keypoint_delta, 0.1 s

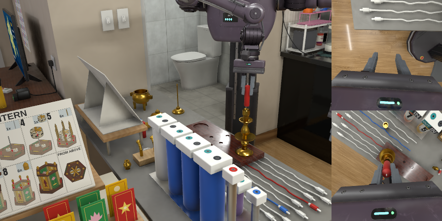R 287 433 1152, -6 98 -16, -94 0 34, 18. L 584 581 1004, -16 98 -7, -42 0 91, 44. Base. Camera 733, -2 39 92, 100 5 0

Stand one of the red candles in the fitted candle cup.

R500511500483500505517501493 L500500500500500500500500500 B500500500
